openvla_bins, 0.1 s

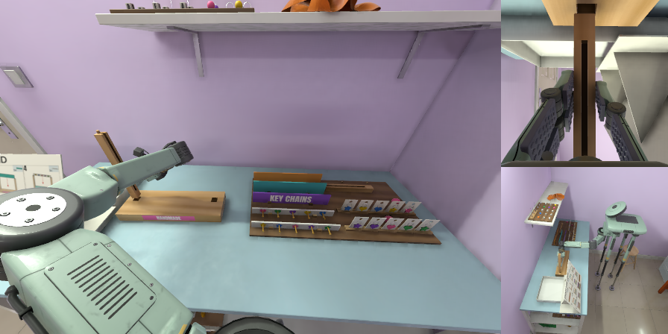R -455 47 636, -88 37 29, -2 59 -81, 24. Base. Head 3 36. Camera 556, 0 -81 -59

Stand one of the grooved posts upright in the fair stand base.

128 131 130 128 128 128 26 128 128 128 128 128
